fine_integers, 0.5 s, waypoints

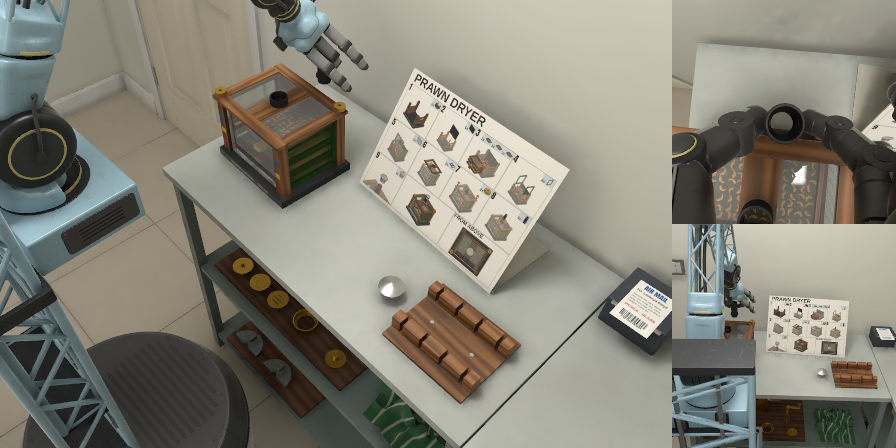R 719 -21 262, 53 -1 -85, -2 -100 0, 24, tips 0 -25 175, 30 95 176, 0 23 177, -30 95 176. Camera -138 -921 1066, 47 48 -74, 71 -71 0
71855,-2075,26215,30117,-266,8681,2429,0,-2470,17478,3034,9478,17647,0,2289,17680,-3034,9547,17590

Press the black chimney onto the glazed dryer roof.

60246,667,27873,30266,152,8595,988,0,-12,16441,3034,9439,17664,0,-1515,15876,-3034,9546,17588
